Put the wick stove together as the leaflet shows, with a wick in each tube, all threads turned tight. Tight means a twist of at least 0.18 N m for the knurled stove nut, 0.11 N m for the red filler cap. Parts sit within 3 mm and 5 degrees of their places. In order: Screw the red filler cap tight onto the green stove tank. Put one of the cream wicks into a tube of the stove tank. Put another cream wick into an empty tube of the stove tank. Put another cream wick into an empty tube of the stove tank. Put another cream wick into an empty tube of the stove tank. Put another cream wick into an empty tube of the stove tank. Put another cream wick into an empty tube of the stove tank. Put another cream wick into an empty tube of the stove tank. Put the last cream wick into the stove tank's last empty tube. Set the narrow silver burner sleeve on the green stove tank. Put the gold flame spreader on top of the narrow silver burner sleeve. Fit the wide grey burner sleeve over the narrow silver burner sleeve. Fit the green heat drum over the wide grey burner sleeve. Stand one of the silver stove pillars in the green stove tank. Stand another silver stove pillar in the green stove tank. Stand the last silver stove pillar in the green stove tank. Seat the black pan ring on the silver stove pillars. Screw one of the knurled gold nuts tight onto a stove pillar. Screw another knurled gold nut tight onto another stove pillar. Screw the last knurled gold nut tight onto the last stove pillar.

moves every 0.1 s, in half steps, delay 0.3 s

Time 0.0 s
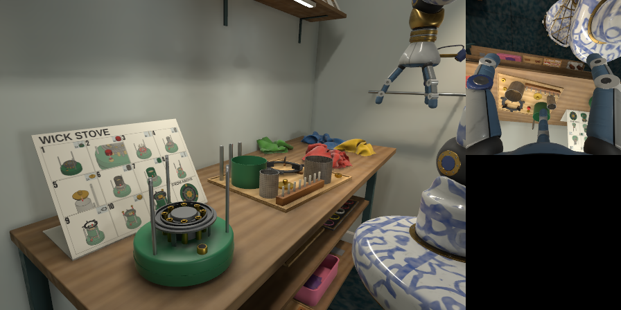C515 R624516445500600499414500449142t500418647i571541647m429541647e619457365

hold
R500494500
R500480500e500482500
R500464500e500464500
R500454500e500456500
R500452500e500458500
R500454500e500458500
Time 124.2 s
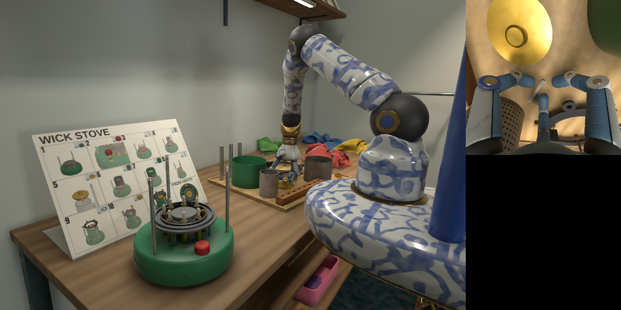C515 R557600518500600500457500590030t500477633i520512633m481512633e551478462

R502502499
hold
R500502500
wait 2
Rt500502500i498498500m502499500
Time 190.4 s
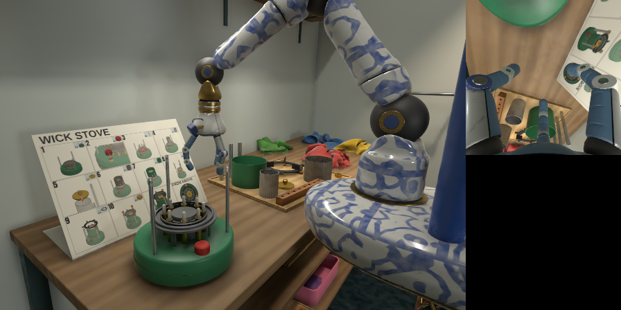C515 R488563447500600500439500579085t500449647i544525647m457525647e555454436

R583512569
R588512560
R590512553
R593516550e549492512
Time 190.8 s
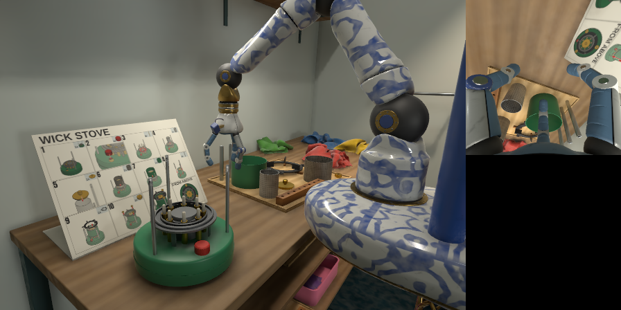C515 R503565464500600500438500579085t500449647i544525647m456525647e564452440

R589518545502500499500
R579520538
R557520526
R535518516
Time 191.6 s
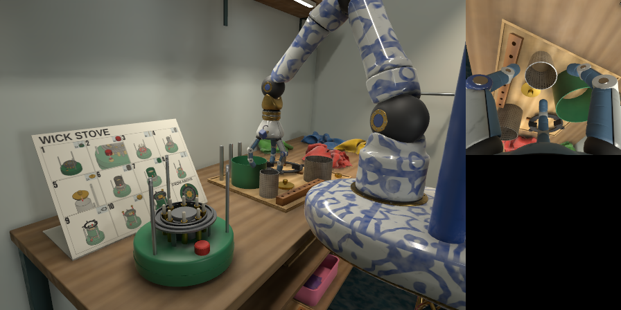C515 R534573480500600500438500579085t500449647i544525647m456525647e577451444

hold
hold
R500520500t500505500i496498500m504498500
R501540502
R499544503499502498500t500505500i496498500m504498500
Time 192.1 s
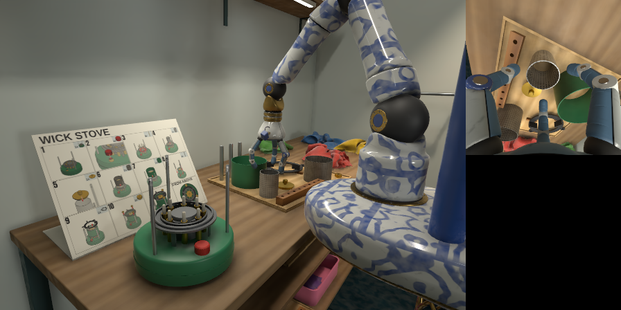C515 R534573480499600500437500578085t500449647i544525647m456525647e577451444

R498536501t500505500i496497500m504497500
R499520498t500505500i496497500m504497500
R502506499t500505500i496497500m504497500
Rt500505500i496498500m504498500
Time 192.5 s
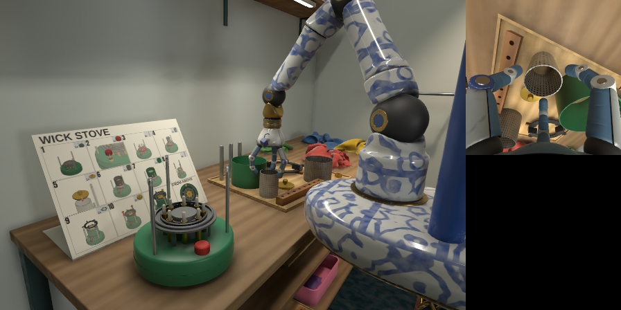C515 R534581481500600500438501578077t500454647i540523647m460523647e573455449

Rt500505500i495498500m504498500
Rt500500499i495498500m505498500
Rt500502499i497498499m503498499
Rt500507498i492495498m509495498
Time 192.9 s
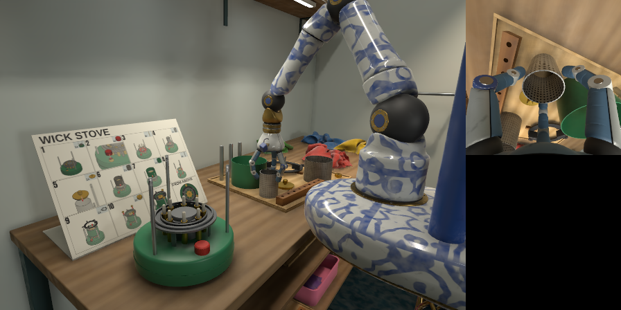C515 R534582480500600500438500579066t500460647i536521647m464520647e573455450

R500498500t500512497i487492496m513492496
R500488500t500513497i486492496m514492496
R499472498t500512498i486492496m514492496
R491452484t500511498
R478434468
R464434446
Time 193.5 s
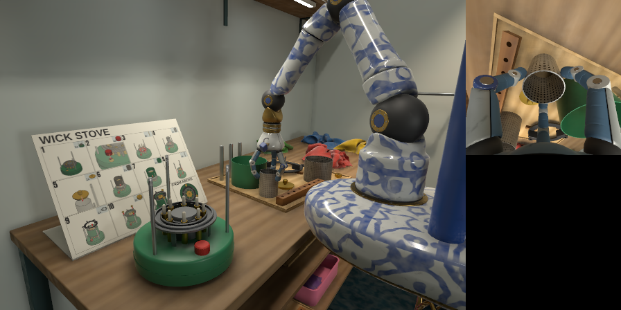C515 R534581480500600500438500578063t500461646i535520646m466520646e574454448

R453442429
R446452419
R444458415
R444464413
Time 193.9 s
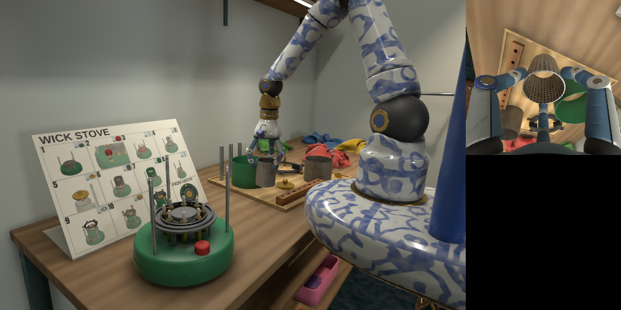C515 R528568472500600501438500579063t500461646i535520646m466520646e575447436

R443468411
R442472409
R443474411
R441476412498502501500e479502491
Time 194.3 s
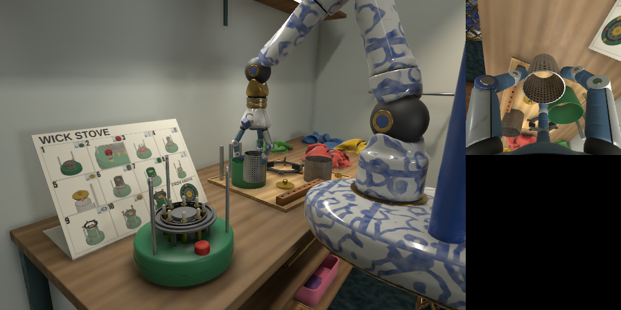C515 R516559454500600501438499579063t500461646i535520646m466520646e573444426

R441478412
R441478412
R442476409
R442476409498500501500
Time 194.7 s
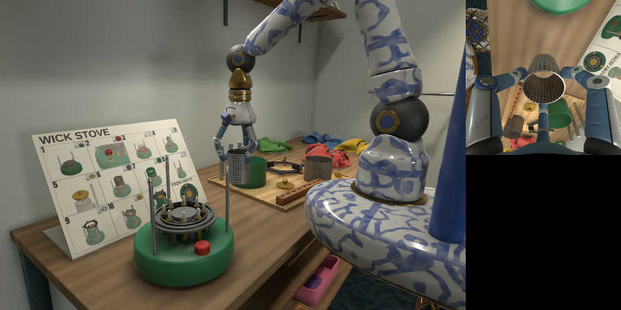C515 R503553435501600501439499579063t500461646i535520646m466520646e568445423

R442478409
R441480412
R444484413498500501500
R449492420
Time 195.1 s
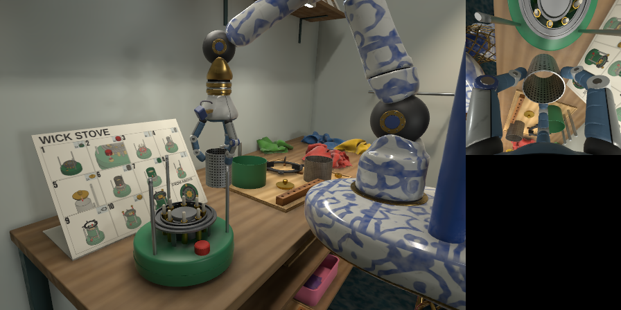C515 R490549415501600501439500579063t500461646i535520646m466520646e559447420

R456500432
R471510456
R487518479
R495514493
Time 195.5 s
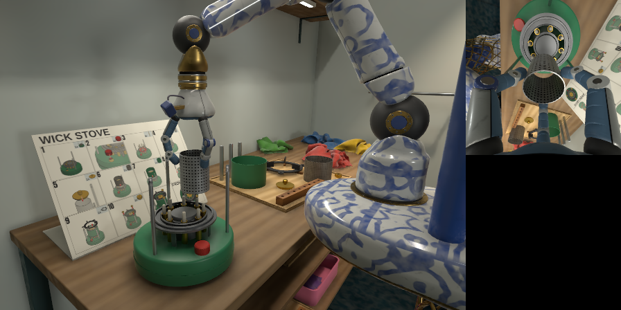C515 R478546397501600501439500579063t500461646i535520646m466520646e548452417

hold
hold
hold
hold
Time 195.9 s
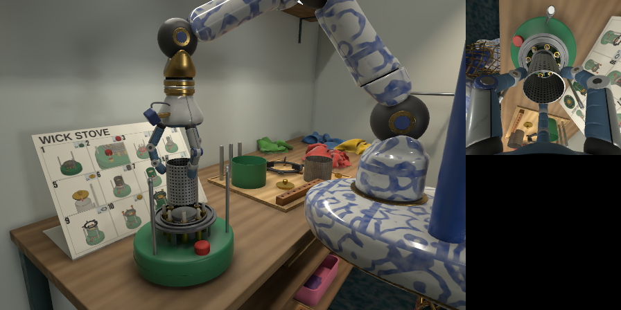C515 R475549393501600501439500579063t500461646i535520646m466520646e545454416

R503504501e499504507
R503510501
R502522499
R501532497i487491496m513491496
R500532500
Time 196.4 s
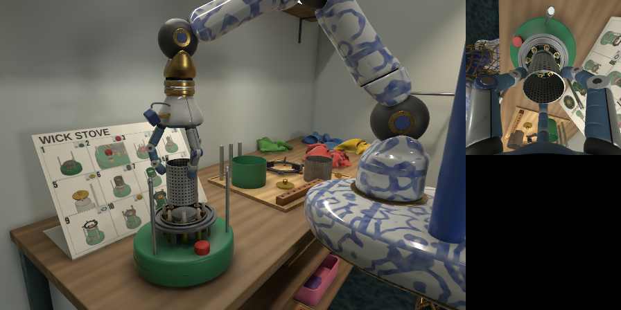C515 R475550393500600501439500579063t500461646i535520646m466520646e545454417

R501524502
R501518502
R500514500
R500508500
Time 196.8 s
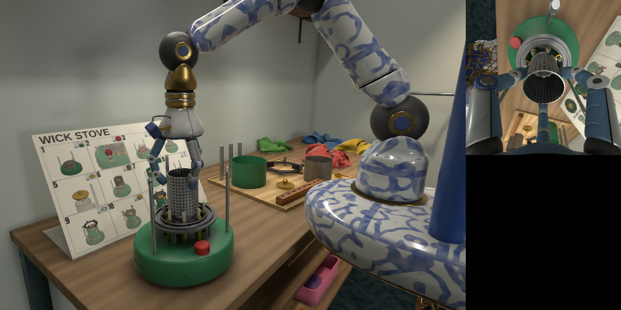C515 R475556393500600500439500579063t500461646i535520646m466519646e543456417

hold
hold
Rt500506499i493496499m507496499
Rt500499500i499500500m500500501
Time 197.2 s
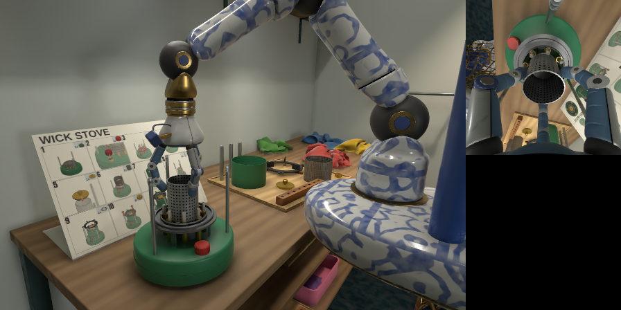C515 R475559393500600500439500579063t500461646i535520646m466520646e542457418

R500498500i501500500m499500500
R500494500t500498500i501500500m499501500
R502484499t500498500i502501500m498501500
R502472499t500497500i502501500m498501500
R500470500t500495500i505503500m495503500
R501476502t500495500i504503500m496502500
Ri502502500m497502500
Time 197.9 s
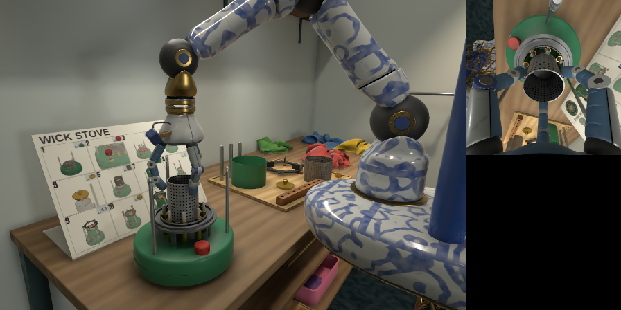C515 R475556393500600501439500579068t500458646i537521646m463521647e543456417

R500496500
hold
hold
R507486512t500503500i498499500m503499500
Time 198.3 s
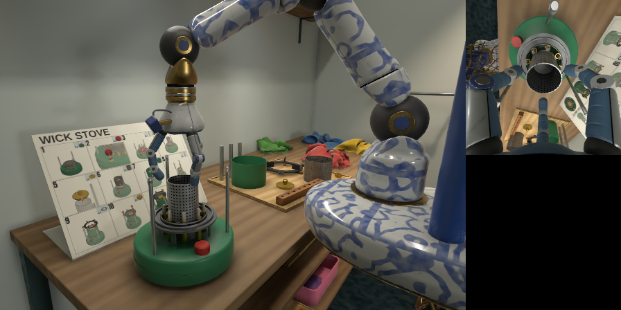C515 R475552393500600500439500579077t500453646i541523646m460523647e545455417

R519476529t500508500i493496500m507496500
R537486552t500512500i490494500m510494500
R552502571t500512500i490494500m510494500
R559514584t500512500i490494500m511494500
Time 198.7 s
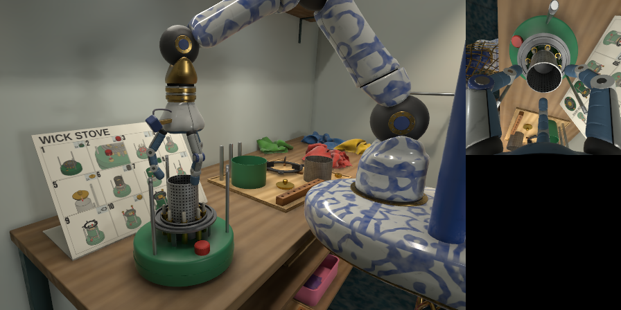C515 R476550394500600500439500579076t500454646i540523646m461523647e548453418

R561522587t500511500i490494500m510494500
R561526587t500503499i496498499m504498499e542486521
R562528589t500506498i492495497m509495497
R562528589502498499500t500502500i497499500m503499500
